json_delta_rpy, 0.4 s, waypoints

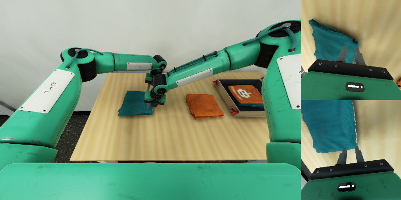R 499 -5 76, 10 21 -97, -2 -98 -21, 27. L 645 -4 75, -5 22 -97, -1 -98 -22, 27. Base. Head 0 50. Camera 133 -3 582, 64 0 -77, 0 -100 0

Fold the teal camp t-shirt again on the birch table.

{"right": {"position": {"x": 0.9, "y": 55.8, "z": 35.4}, "rotation": {"roll": -8.1, "pitch": 0.1, "yaw": 0.0}, "grip": 0.27}, "left": {"position": {"x": 0.9, "y": 54.2, "z": 35.1}, "rotation": {"roll": -8.2, "pitch": -0.1, "yaw": 0.0}, "grip": 0.28}}
